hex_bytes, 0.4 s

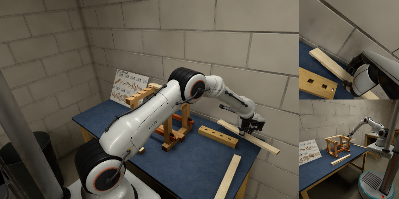R 481 726 828, 1 100 1, 78 -2 62, 30, tips 23 45 175, 33 97 176, 9 95 178, -14 60 80, -31 59 73. Base. Camera 804, -5 47 88, 100 10 0

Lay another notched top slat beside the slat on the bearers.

9D67054067B88147E5E3B8008008008008008008008008008028127F5800800800800800800
